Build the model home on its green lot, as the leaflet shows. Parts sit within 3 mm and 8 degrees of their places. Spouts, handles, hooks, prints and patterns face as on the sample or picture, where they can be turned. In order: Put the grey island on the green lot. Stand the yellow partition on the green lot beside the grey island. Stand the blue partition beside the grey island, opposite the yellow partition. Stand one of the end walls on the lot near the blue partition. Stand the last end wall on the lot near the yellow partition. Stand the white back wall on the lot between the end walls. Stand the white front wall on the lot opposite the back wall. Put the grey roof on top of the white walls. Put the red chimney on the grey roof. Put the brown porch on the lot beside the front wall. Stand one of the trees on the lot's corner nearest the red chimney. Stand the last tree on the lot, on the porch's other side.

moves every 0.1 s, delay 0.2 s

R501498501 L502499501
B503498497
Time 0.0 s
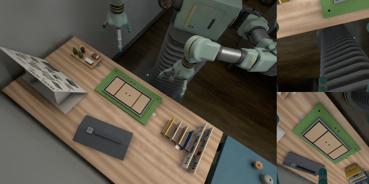C564 R489640391500600500595500469142t500418647i571541647m429541647e480564459 L566654337500600500405500531142t500582647i571459647m429459647e636592329

B512492488
R501499500 B524484475
B535476462
B543469454
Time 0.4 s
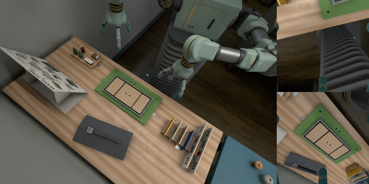C564 R487639392500600500595500468142t500418647i571541647m429541647e479564459 L563653337500600500405500532142t500582647i571459647m429459647e633592328

B548465448
B549464447
L501497504 B547466448
B541469454
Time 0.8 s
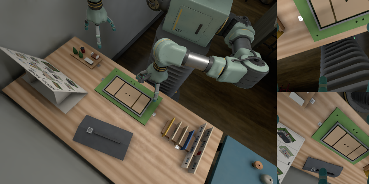C564 R463640394500600500590500456142t500418647i571541647m429541647e466564462 L531654330500600501410500544142t500582647i571459647m429459647e604592315

B533476463
B523484475
B511493488
hold
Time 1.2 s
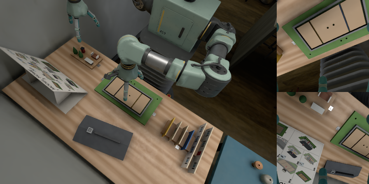C564 R442641402501600500584499445142t500418647i571541647m429541647e453564471 L502654330501600500416501555142t500582647i571459647m429459647e570592305

hold
hold
hold
hold
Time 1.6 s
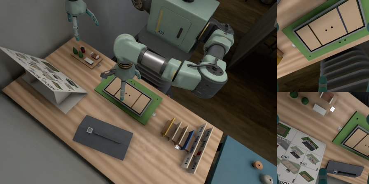C564 R442639403500600500583500444142t500418647i571541647m429541647e451564472 L501653331500600500417500556142t500582647i571459647m429459647e566592303

hold
hold
hold
hold
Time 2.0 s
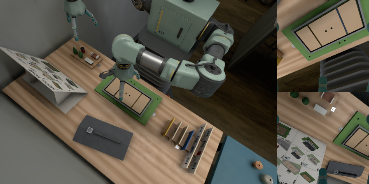C564 R440641403501600500583500444142t500418647i571541647m429541647e451564471 L499654330501600500417500556142t500582647i571459647m429459647e565592304

hold
R501499501
hold
hold
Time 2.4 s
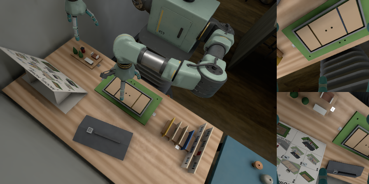C564 R441640403500600500583500444142t500418647i571541647m429541647e451564471 L500653330500600500417500556142t500582647i571459647m429459647e565592303

hold
R502498502
R500498505500499500500
R497499509499498501500
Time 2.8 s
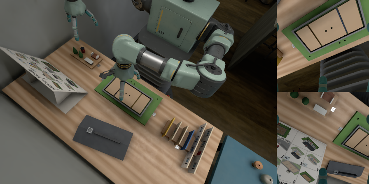C564 R441640403500600500583500444142t500418647i571541647m429541647e451564471 L500654330500600500417500556142t500582647i571459647m429459647e565592303

R494501513499497501500
R492503518499495501500
R491505522499494500500
R491507525499492500500
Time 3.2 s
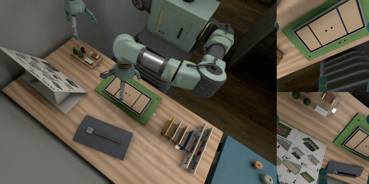C564 R439641406500600499584500446142t500418647i571541647m429541647e451565473 L500654330500600500417500556142t500582647i571459647m429459647e565592303

R491510527498491500500e500523525
R492513527498489500500e499528527
R493517527498487499500e498533527
R494521525498485499500e498536525
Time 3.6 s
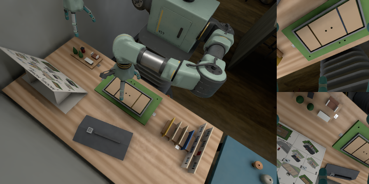C564 R436643413500600497588499453142t500418647i571541647m429541647e452570481 L500654330500600500417500556142t500582647i571459647m429459647e565592303

R496524523498483498500e497538522
R499527518498480498500e495542519
R502529513498478498500e492545514
R504531507498475498500e490547510
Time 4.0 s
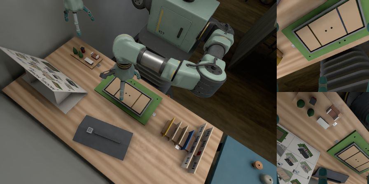C564 R434650420502600495594496467142t500418647i571541647m429541647e452580490 L500654330500600500417500556142t500582647i571459647m429459647e565592303

R505532502497473498500e488548503
R507532496497471498500e487548499
R508530490498470499500e485545494
R509528485498468500500e483543487
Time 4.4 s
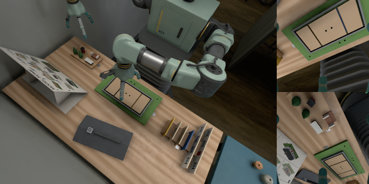C564 R434660423506600493600493493142t500418647i571541647m429541647e450594494 L500654330500600500417500556142t500582647i571459647m429459647e565592303

R509524481498468501500e482538483
R509521479499467502500e481534478
R508517477499468503500
R508514476500468504500
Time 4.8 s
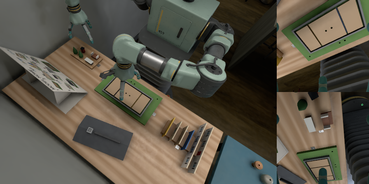C564 R437669418509599493596493526142t500418647i571541647m429541647e446606492 L500654330500600500417500556142t500582647i571459647m429459647e565592303

R507511477500470504500e483521473
R506507478500471505500e485515473 Le499500501
R504504479501474505500e486510474
R503502481501476505500e487506475
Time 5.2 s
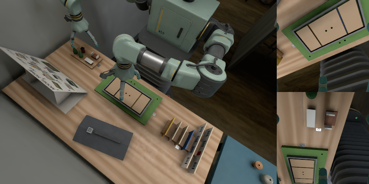C564 R438673411508600496583496556142t500418647i571541647m429541647e441614485 L500654330500600500417500556142t500582647i571459647m429459647e565592303

R503500483502479505500e488503477
R502499487502482504500e490501480
R502499490501486504500e493500484
R501498492501490503500e494498488
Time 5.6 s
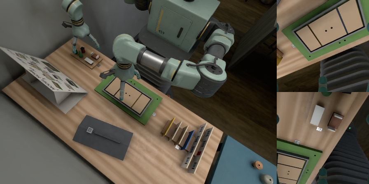C564 R439675405503600499566499575142t500418647i571541647m429541647e437617477 L500654330500600500417500556142t500582647i571459647m429459647e565592303

R502498495500494502500e497500491
hold
hold
hold
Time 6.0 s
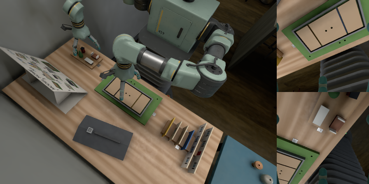C564 R439674403500600500557500582142t500418647i571541647m429541647e436616473 L500654330500600500417500556142t500582647i571459647m429459647e565592303

hold
hold
hold
R502497501
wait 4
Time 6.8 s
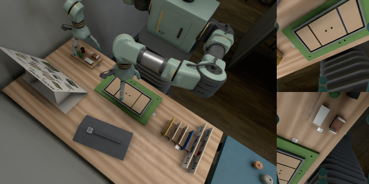C564 R439674403500600500557500582142t500418647i571541647m429541647e436617473 L500654330500600500417500556142t500582647i571459647m429459647e565592303

R502502500500499501500 L506499498
R503508499t500504500i497498500m503498500 L512501494t500496500i496502500m504502500
R503518500t500512500i490494500m510494500 L523504487t500488500i489506500m511506500
R503529500i490494500m510494500 L535509480t500488500i490506500m510506500
R502540500t500510500i491495500m509495500 L547514473t500490500i491506500m509506500
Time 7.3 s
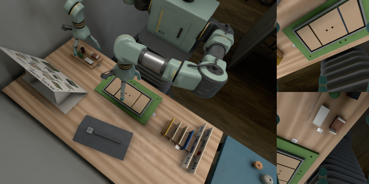C564 R439676403500600500557500582142t500420647i569540647m431540647e436617473 L501654330500600500417500556142t500580647i569460647m431460647e566592303

R502549500t500507499i491495499m509495499 L556519468t500493500i491506500m509506500
R501550500t500506500i491495500m509495500 L561524465t500495500i490506500m510506500
R501545501t500505500i490495500m510495500 L562528465t500495500i490505500m510505500
R501534501500500500500t500506500i490494500m510494500 L561532465t500494500i496502500m504502500
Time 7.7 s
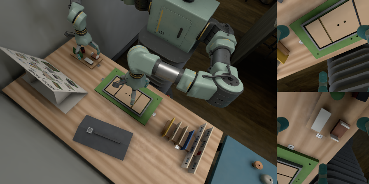C564 R439688403500600500556500583115t500434647i556532647m444532647e436619473 L514658322500600500417500556114t500566647i556468647m444468647e578594297

R501524501t500507500i490494500m510494500 L561534466t500493500i496502500m504502500
Rt500508500i490494500m510494500 L560536466t500492500i497502500m503502500
R501505500t500508500i490494500m510494500 L560536466500501500500t500499500i494503500m506503500
Rt500508500i490494500m510494500 L560536466t500488499i479512497m521512497
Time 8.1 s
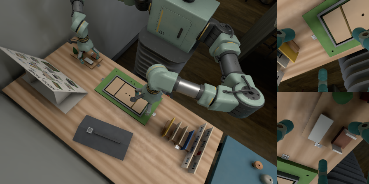C564 R439699403500600500556500583092t500441647i545526647m455526647e435623471 L533668311500600500417500556099t500559647i549472647m451472647e597600290

Rt500508500i496497500m504497500 L561535465t500498500i499500500m501500500
Rt500509500i496498500m504498500 L561533466t500494500i496502500m504502500
Rt500508500i499500500m501500500 L559529466t500503500i510494501m490494501
Rt500508499i487493497m513493497 L552525471
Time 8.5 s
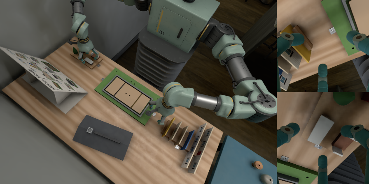C564 R439700403500600500556500583072t500451647i536520647m464520647e435624471 L551679300500600500417500556078t500552647i538478646m462478646e617606288

Rt500503500i499499500m501499500 L543520476
Rt500506499i493496498m507496498 L530514483
Rt500502500i505503501m495503501 L518510490
L509505495
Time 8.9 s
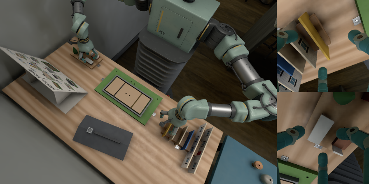C564 R440700403500600500556500583057t500459646i530517646m470517646e435624471 L566687291500600500418500557090t500553647i546473647m454473647e634611291

hold
hold
hold
hold
